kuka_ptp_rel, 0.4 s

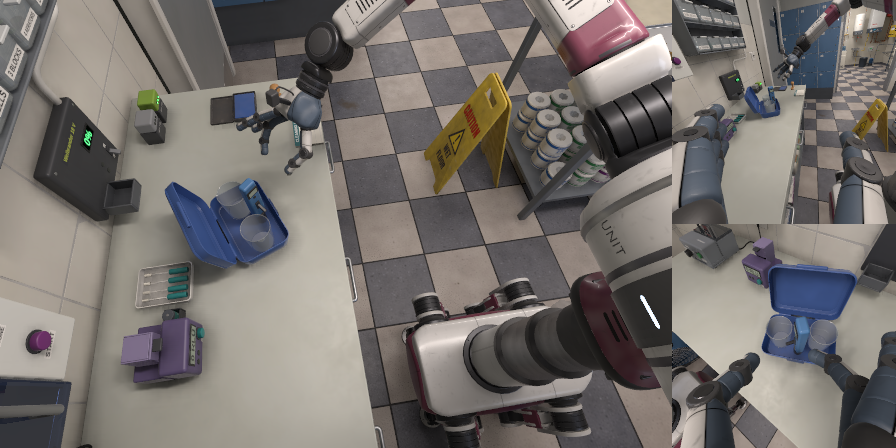R joints 146 59 -1 95 3 -26 3, 567 -435 227, 56 45 -69, 62 -78 0, 56, tips 0 -38 145, 23 102 129, 0 36 147, -23 102 130. L joints 143 80 16 128 10 -33 -37, 402 173 319, 24 -96 -16, -96 -21 -20, 126, tips 0 76 145, 23 -74 147, 0 -74 147, -23 -74 147. Torso joints 338. Camera 500 29 818, -5 -44 -90, -99 15 -2

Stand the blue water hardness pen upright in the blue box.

R: PTP_REL {A1 6.56, A2 0.51, A3 -5.63, A4 4.20, A5 -0.96, A6 0.92, A7 0.22}
R: GRIP(79.8)
R: SET_thumb({thumb_x 0.0, thumb_y -12.1, thumb_z 0.1})
R: SET_middle({middle_x 0.0, middle_y 12.9, middle_z 0.1})
L: PTP_REL {A1 0.08, A2 0.03, A3 -0.06, A4 0.05, A5 -0.06, A6 0.03, A7 0.05}
